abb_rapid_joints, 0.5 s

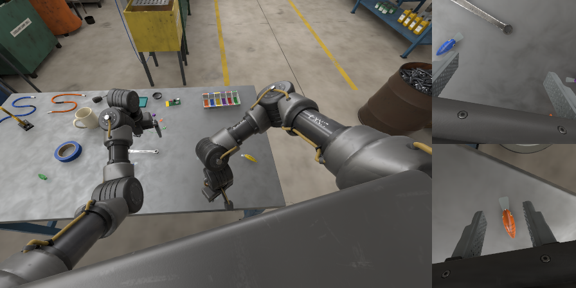R joints 69 8 -115 111 -71 -30 170, 322 -80 64, 0 0 -100, -39 92 0, 48. L joints 37 -9 1 73 -22 -112 25, 612 161 162, 0 0 -100, 0 -100 0, 110. Torso joints 945. Base. Camera 118 -18 768, 53 -14 -84, -26 -97 0
T_ROB_R: MoveAbsJ [68.7,7.6,-115.2,110.8,-71.0,-29.7,169.9], vmax, fine, tool0;
T_ROB_R: g_MoveTo 47.8;
T_ROB_L: MoveAbsJ [36.7,-9.0,1.3,73.5,-21.8,-111.9,24.7], vmax, fine, tool0;
T_ROB_L: g_MoveTo 110.0;
Set_torso [945.4];
Set_base [0.0,0.0,0.0];

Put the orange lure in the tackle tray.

T_ROB_R: MoveAbsJ [63.3,8.1,-116.9,102.9,-65.8,-32.6,161.2], vmax, fine, tool0;
T_ROB_R: g_MoveTo 27.2;
